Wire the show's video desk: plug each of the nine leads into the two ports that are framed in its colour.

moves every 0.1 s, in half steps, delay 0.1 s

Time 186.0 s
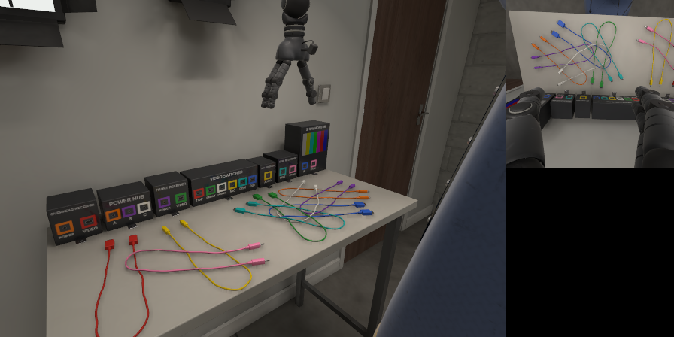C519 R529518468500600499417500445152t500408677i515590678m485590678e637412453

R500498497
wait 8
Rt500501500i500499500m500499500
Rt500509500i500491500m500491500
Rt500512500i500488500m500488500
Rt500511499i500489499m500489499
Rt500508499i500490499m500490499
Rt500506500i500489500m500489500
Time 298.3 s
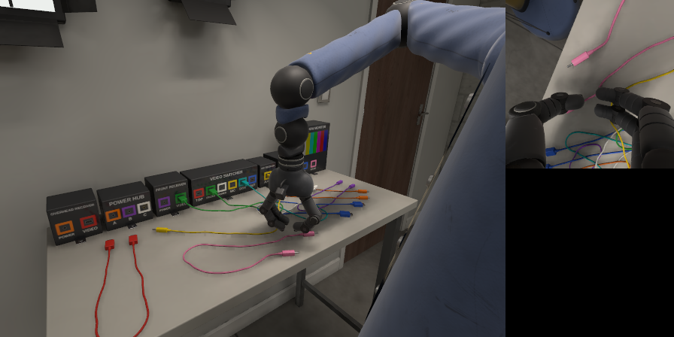C519 R524595408505600508413500549016t500480658i515518660m485518660e601465453

R500498497
hold
R500492497
R500474497e512482494
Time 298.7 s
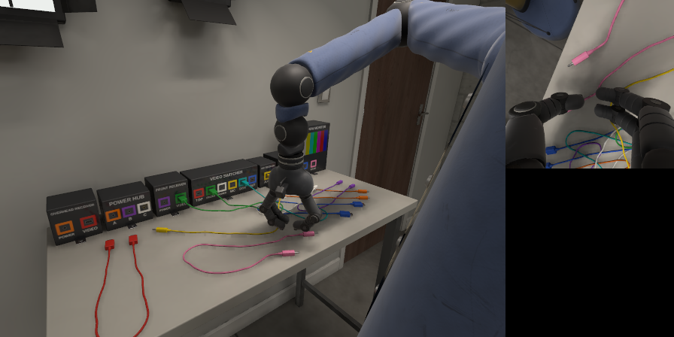C519 R524594408505600508413501549016t500480658i515518660m485518660e601465453

R502456504t500497500i500503500m500503500e522456484
R514452537e561460484
R533458574e595486486
R548476604500502500500e615510489
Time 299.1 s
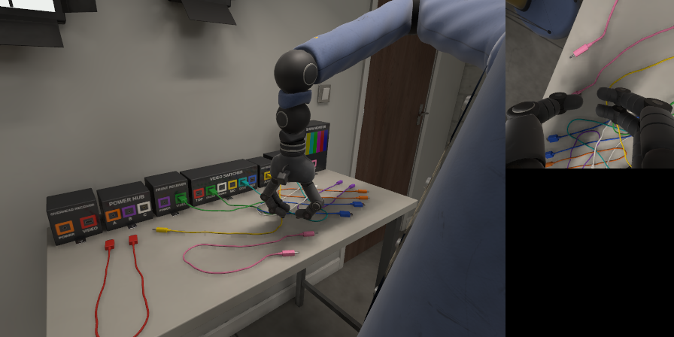C519 R526586413505600508413500548020t500478658i515521660m485521660e606458451

R551492616e610524490
R552498622e597526487
R549498619503502500500e587526487
R550498621e577526486
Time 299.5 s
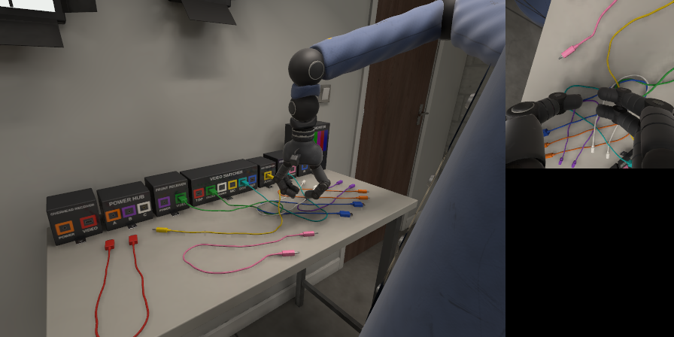C519 R536585438505600507413501549021t500477658i515521660m485521660e629461448

R552496622e567524486
R552496622e555522488
R551500619503502500500e544520489
R550506621e533520493
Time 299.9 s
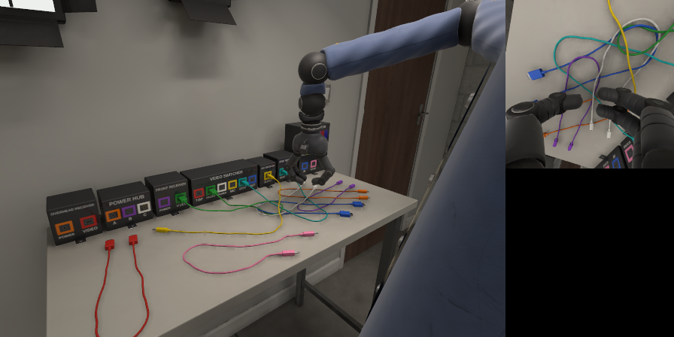C519 R547585464505600507413501550021t500477658i515521660m485521660e643465445

R548514614504502498500e522520497
R540524598
R532534576
R520534549
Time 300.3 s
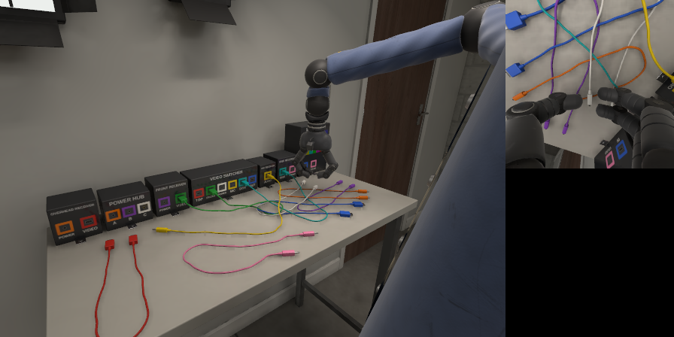C519 R557590486505600507414501551021t500477658i515521660m485521660e648469445

R512528530
R503512512
hold
hold
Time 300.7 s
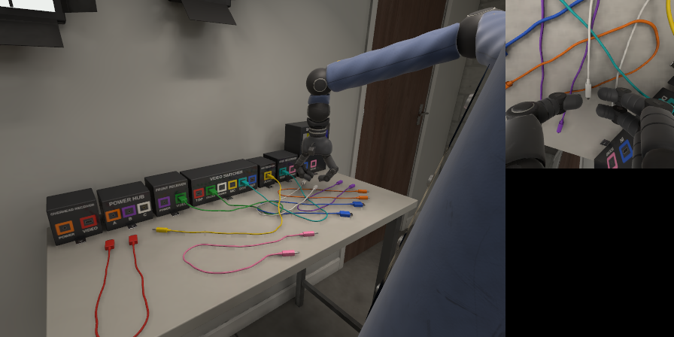C519 R559595493506600508414501551021t500477658i515521660m485521660e648472445

hold
hold
hold
R499510492498498503500
R500524484493494505500
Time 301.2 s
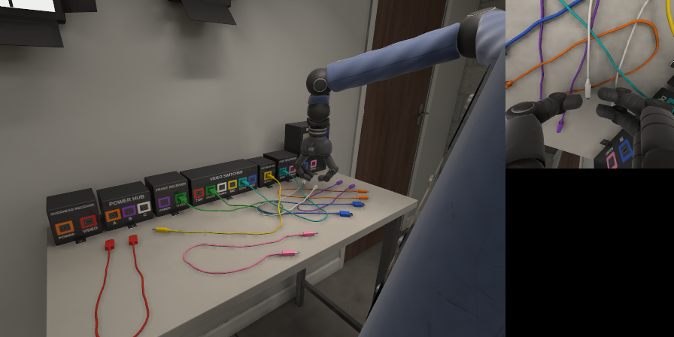C519 R559595493505600508414500551021t500477658i515521660m485521660e648472445

R500532484493494505500e506518502
R499532489495494503500e500512503
R499526492
R499520494
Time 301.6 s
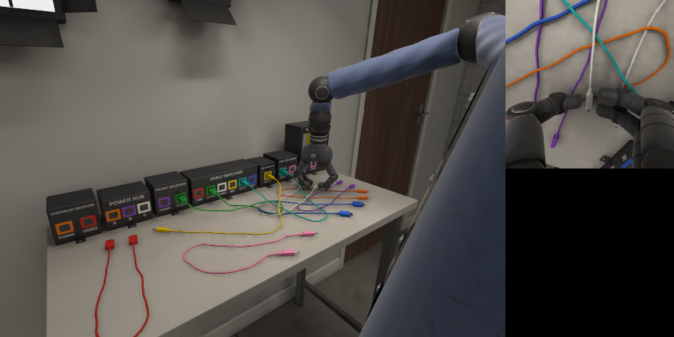C519 R559602490502600504412500547021t500477658i515521660m485521660e649475446

hold
hold
Rt500505500i500496500m500495500
Rt500506500i500495500
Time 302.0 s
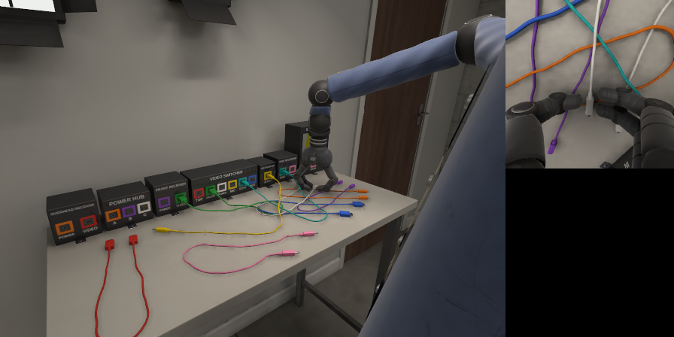C519 R559604490502600504412500547021t500477658i515521660m485521660e649476446

Ri500495500m500494500
R500498497t500504500i500495500m500494500
Ri500495500m500494500
Rt500503500i500495500m500499499
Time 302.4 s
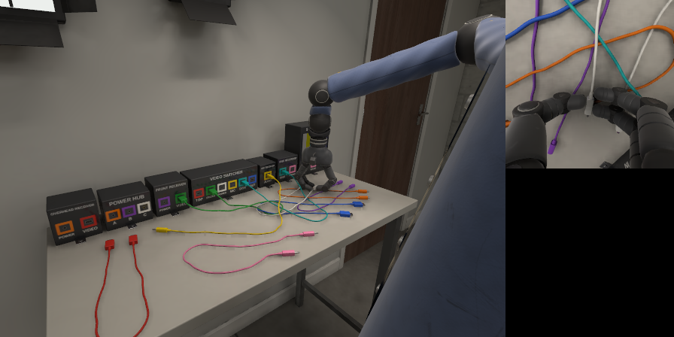C519 R559604490502600504412500547008t500484659i515515660m485514661e649476446

Rt500499500i500499500m500499499
Rt500505497i500495497m500494497
Rt500511494i500491495m500489495
Rt500514491i500489493m500487493
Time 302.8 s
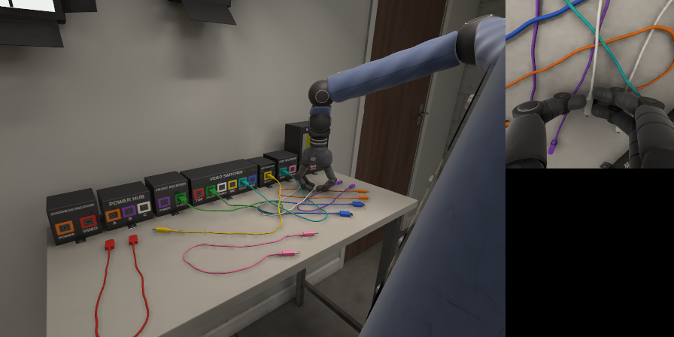C519 R559604490502600504412500547006t500484658i515513660m485513660e649476446

Ri500489494
hold
Rt500512493
hold
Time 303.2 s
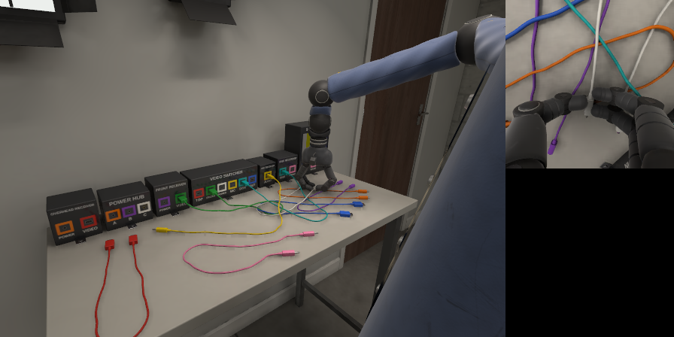C519 R559604490502600504412500547004t500486657i515512659m485512660e649476446

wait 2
R500476497503500500500
R498454496507500498500
R498444496508500496500
R499448494507500495500
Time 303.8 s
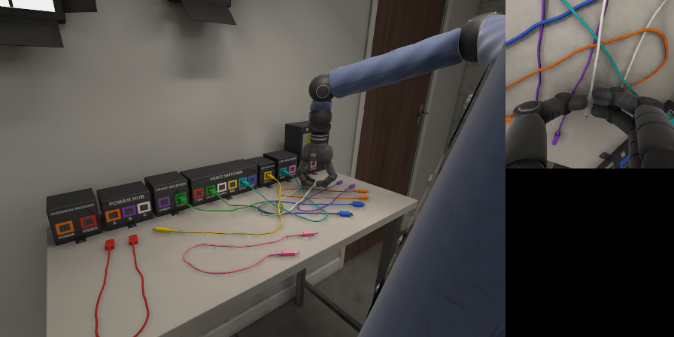C519 R559599490503600507412499547004t500486657i515512659m485512660e650475445

R498466496
R500486497501500498500
hold
hold
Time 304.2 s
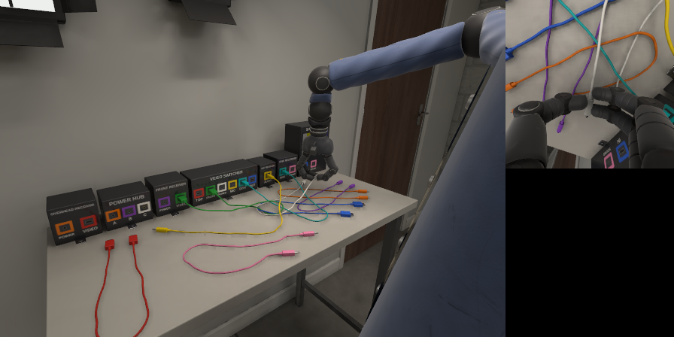C519 R559593490505599509412500547004t500486657i515512659m485512660e650472445

hold
R485482490500494500500e488492503
R466468481500486500500e479482504
R441452469502476501500e471474505
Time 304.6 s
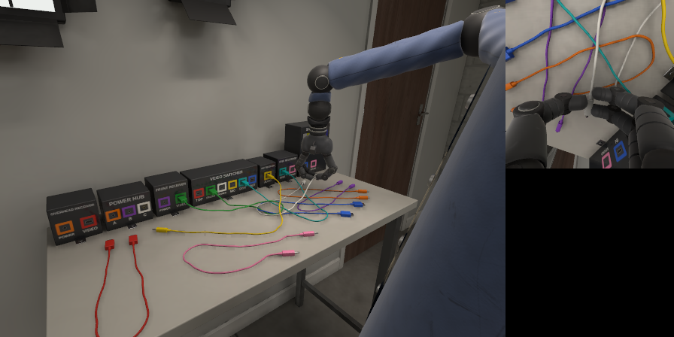C519 R557592489504599509410500544004t500486657i515512659m485512660e650471445

R421446458500466503500e462470506
R404444450501458506500e457468507
R398452448501454506500e453472509
R394460447499450507500e446478511
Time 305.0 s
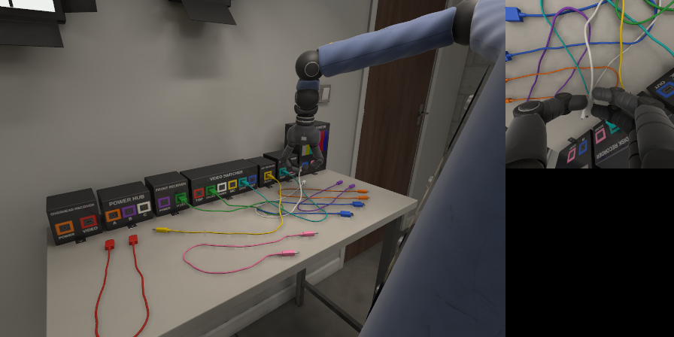C519 R540581480499599510402497520004t500486657i515512659m485512660e642464446

R389470444498448506500e442484513
R388484442497448508500e435490515
R386498444497448508500e432496515
R388514445497450508500e428506517
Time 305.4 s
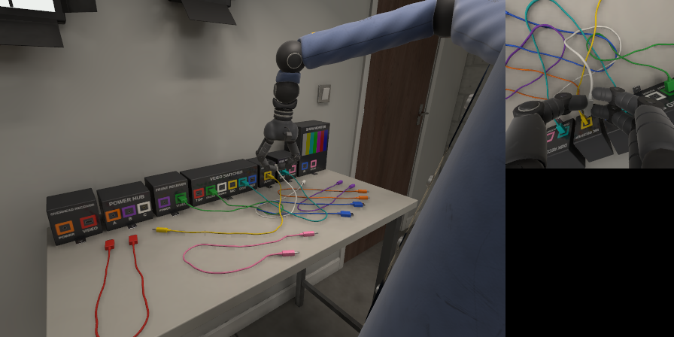C519 R517577469492599507402493483004t500486657i515512659m485512660e628459448

R391528448495450509500e422516518
R396538454494452508500e421524520
R403546462495458506500e420528518
R417550483498468506500e428530514
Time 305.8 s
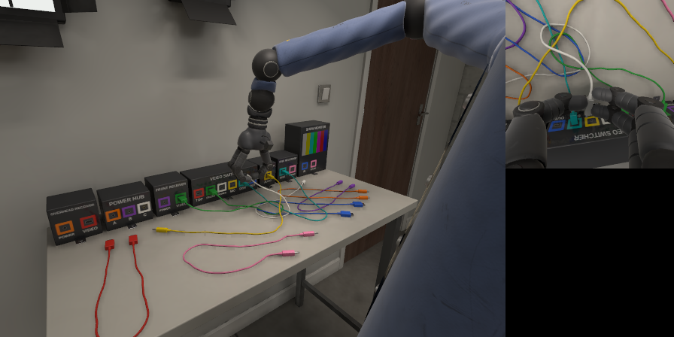C519 R494584459486599499415488450004t500486657i515512659m485512660e610460451

R438548502499480504500
R462538513498490503500
R480528515
R493514509
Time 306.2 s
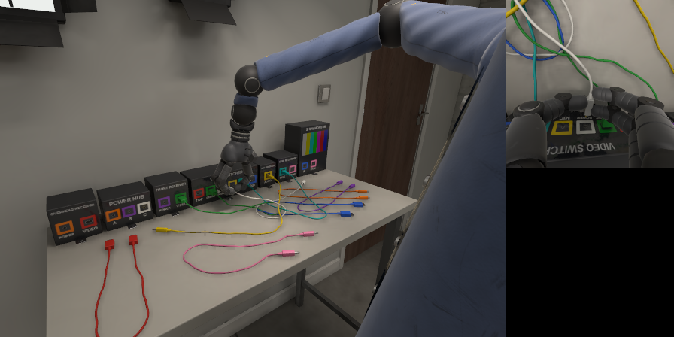C519 R482593459485599495422485439004t500486657i515512659m485512660e596465453

hold
R498496499502500501500
hold
hold
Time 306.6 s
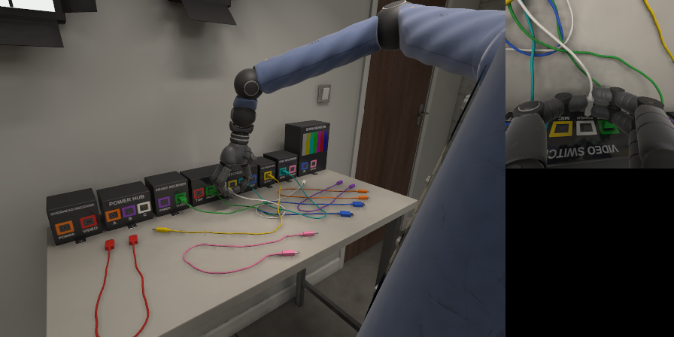C519 R481595460484599496423485439004t500486657i515512659m485512660e595467454

hold
R493498505503500505500
R487496513505500509500
R484498518504500511500
R484498518504498511500
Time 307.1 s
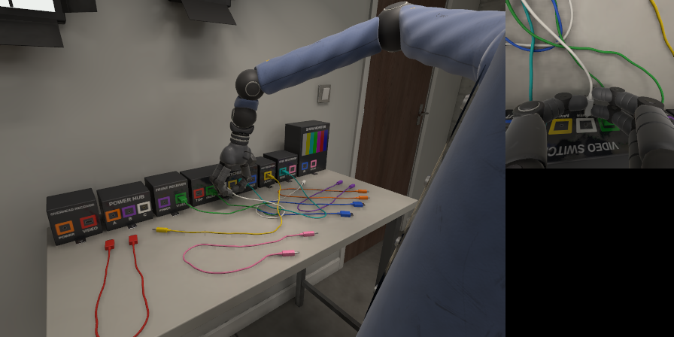C519 R480595462481598498423483438004t500486657i515512659m485512660e597468454

R487502513
R490502510
R491500505502500501500
R493496502
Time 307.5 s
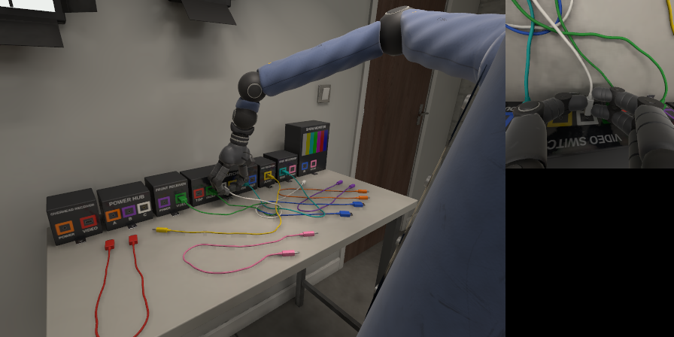C519 R477596465476597499424481437004t500486657i515512659m485512660e598470455

hold
hold
hold
R493496505t500518489i500484491m500482490e493498499
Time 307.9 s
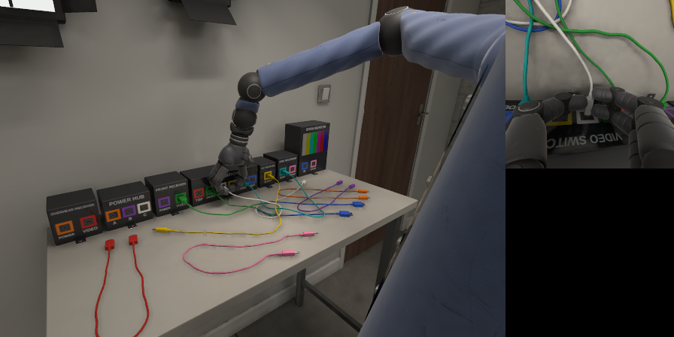C519 R476596466476597499425481437004t500486657i515512659m485512660e598470455

R493496509t500521486i500482489m500480488
R490494513i500482489
R489492514t500522486i500482489m500480488
R487492513
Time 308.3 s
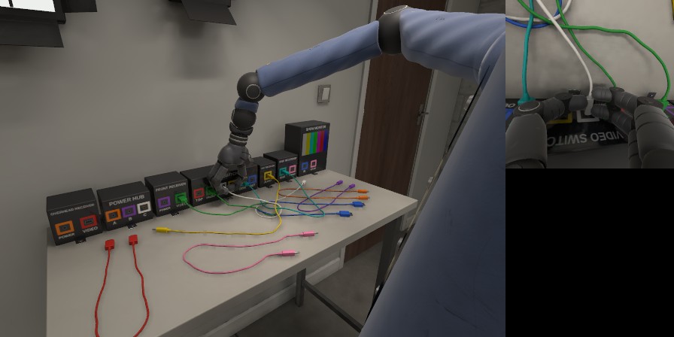C519 R476596467476597499425480437003t500486657i515511659m485512660e597470455

R490492510
R490494510
R491496508
R495496503
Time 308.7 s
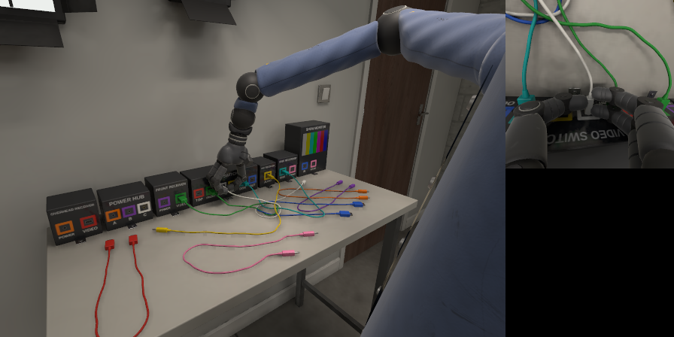C519 R475596467476597499425481437003t500486657i515511659m485512660e596470455

R497496500
hold
R497496500
hold
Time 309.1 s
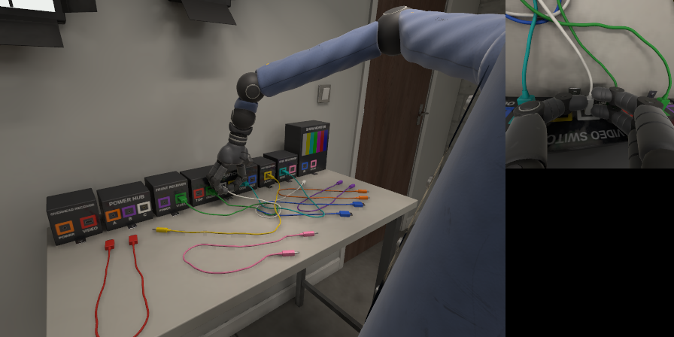C519 R475596467475597499425480437003t500486657i515511659m485512660e597470455

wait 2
Rt500519487i500484490m500481489
Rt500510494i500493495m500491494
Rt500498500i500503500m500502499
Rt500494501i500507501m500506500
Rt500494502i500507501m500506500
Rt500495501m500506500
Rt500498501i500502501m500506501
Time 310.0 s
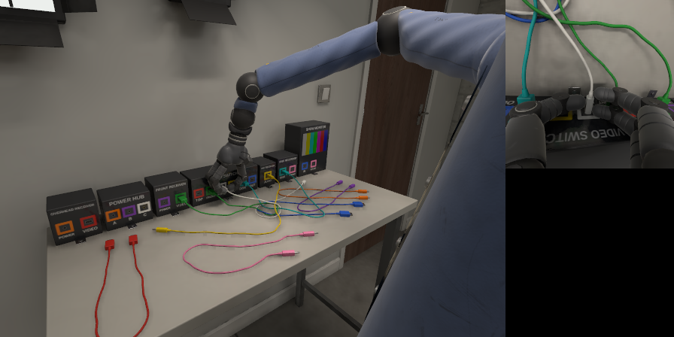C519 R475596468476597499425481437013t500481658i515517660m485515659e596470455

hold
R501484493t500498500i500502500m500507501
R505464487
R510450465501496498500m500505501e513470493
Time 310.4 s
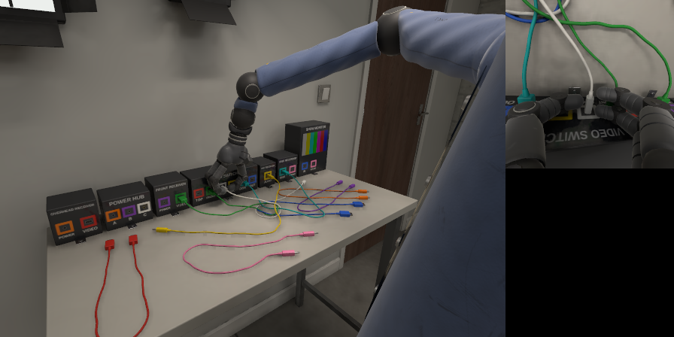C519 R475595468475597499425480437019t500479659i515520661m485521660e597470455

R512448430501490496500m500499500e507464491
R486458405503476492500e470464489
R442480399506460489500m500497500e410468488
R407494402508450486500e362468481
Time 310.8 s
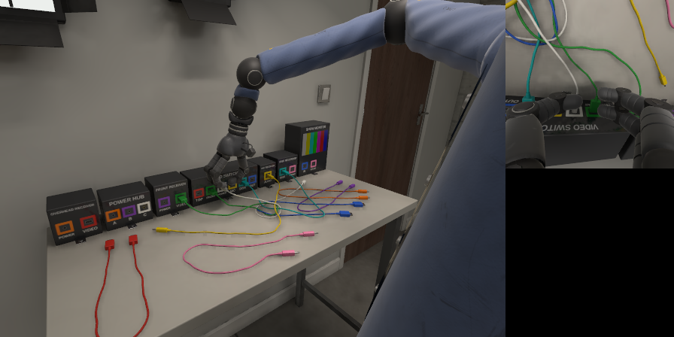C519 R476585455477597499430483431022t500477659i515521660m485523660e597462453

R394500405511448486500e346472473
R395504407511448489500e351480467
R398508407512448491500e354484459
R409520416509454495500e371496460
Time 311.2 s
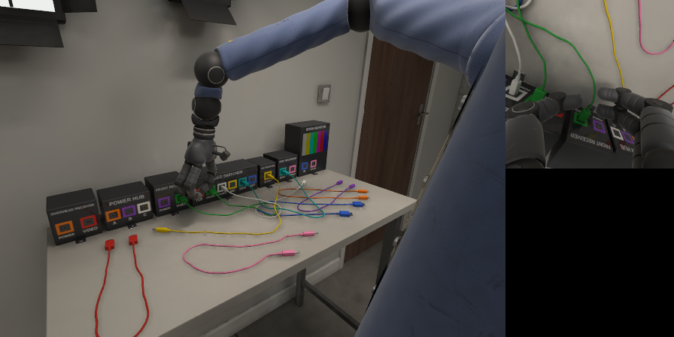C519 R456585436487599499459494409022t500477659i515521660m485522660e567455447

R425530431507462498500e396510467
R445536450506472499500
R465532467503484500500
R479522481502492501500
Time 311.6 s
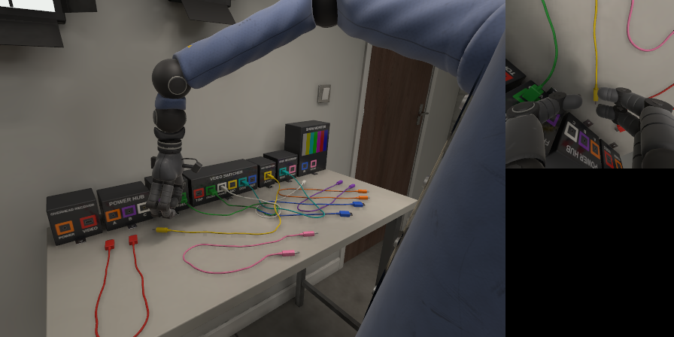C519 R439592421490599502486500401022t500477659i515521660m485522660e544455439

hold
hold
hold
hold
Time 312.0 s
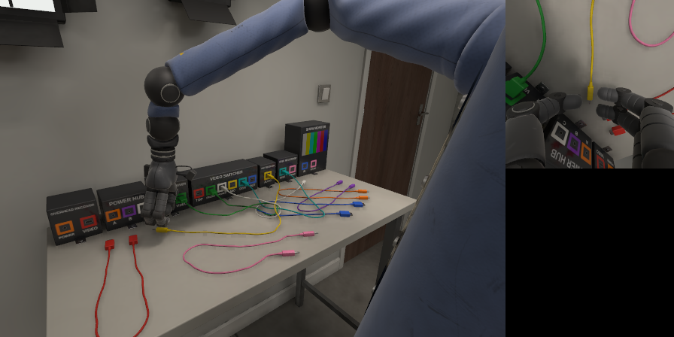C519 R437595419490599502490501400022t500477659i515521660m485522660e540457438

R500516497499500504500
R501534498498498506500
R504542498499498504500
R501538498500500503500
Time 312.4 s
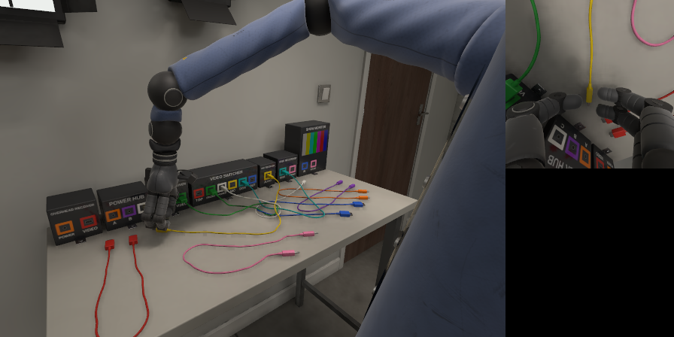C519 R437598419487599501491500400022t500477659i515521660m485522660e541460440

R498530496e493524505
R500518497e496512502
R500508497
Ri500502502
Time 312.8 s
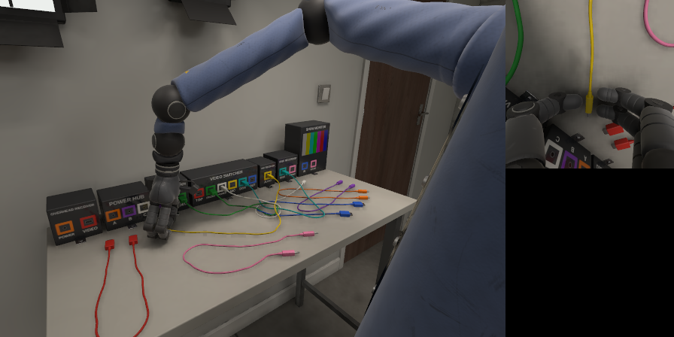C519 R437605419486599501491500400021t500477659i515520659m485522660e541464441

hold
Rt500504500i500497502m500495500
Rt500505500
Rm500495500
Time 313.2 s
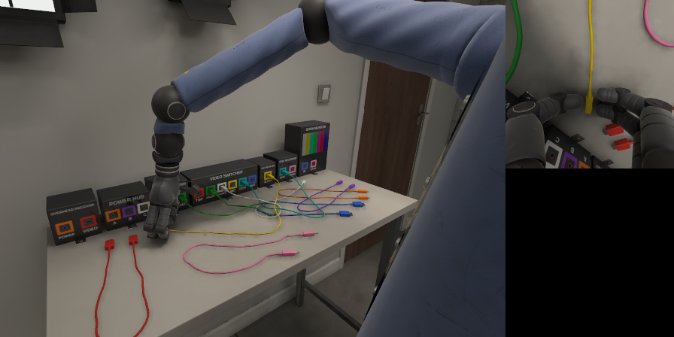C519 R437605419486599501491500400017t500479658i515518658m485519660e540464440

Rt500503500i500497502m500495500
Rt500503500m500495500
Rt500503500i500498502m500495500
Rt500498500i500498502m500500499
